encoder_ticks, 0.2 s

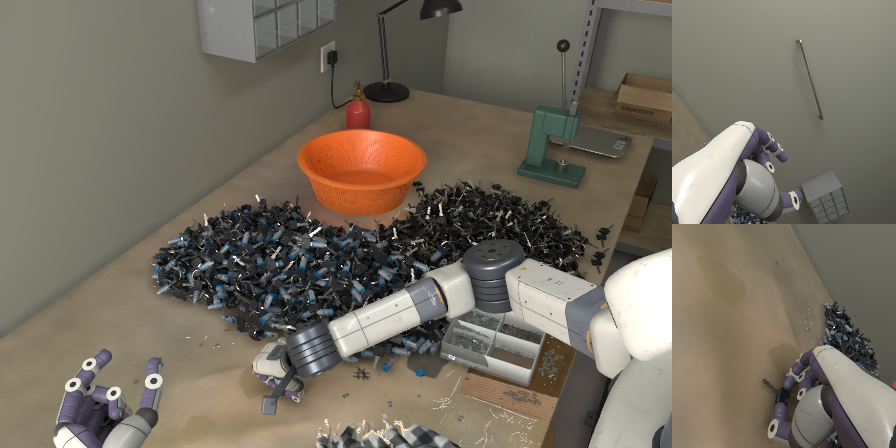R joints 70 37 -88 89 33 -76 62, 641 -233 -1, -2 -30 -95, 99 -11 1, 9, tips 18 28 108, 18 61 109, 6 45 63, -10 42 56, -22 42 51. L joints 33 45 -18 124 37 -26 127, 562 148 423, 29 -90 33, -95 -31 0, 24, tips 15 -20 125, 15 -74 125, 6 -43 74, -10 -40 66, -21 -39 60. Torso joints 598. Base. Camera 142 476 908, 41 -74 -54, -87 -49 1
2846,2473,1042,3058,2418,1186,2757,9,18,28,108,18,61,109,6,45,63,-10,42,56,-22,42,51,2425,2560,1849,3464,2468,1752,3489,24,15,-20,125,15,-74,125,6,-43,74,-10,-40,66,-21,-39,60,598,0,0,2048

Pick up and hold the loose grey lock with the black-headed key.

2844,2460,1043,3052,2417,1180,2760,0,18,34,104,20,50,104,6,45,63,-11,43,55,-22,41,51,2426,2560,1848,3463,2469,1752,3489,24,15,-20,125,15,-74,125,6,-43,74,-10,-40,66,-21,-39,59,598,0,0,2048
